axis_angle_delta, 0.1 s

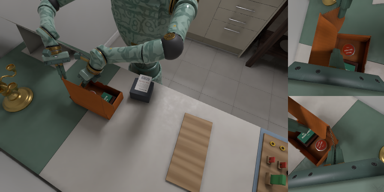R 585 -179 180, 47 38 -79, 76 -64 14, 2. L 570 -59 177, 43 -44 -79, -89 -3 -46, 0. Base. Camera 787 391 803, -42 -21 -88, -47 88 1

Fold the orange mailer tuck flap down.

right position: -0.1 0.0 0.1; rotation: -0.15 -0.92 -0.35 0.7; gripper: 0.0
left position: -4.1 2.4 0.4; rotation: 0.33 0.27 0.90 0.1
base: 0.0 0.0 0.0
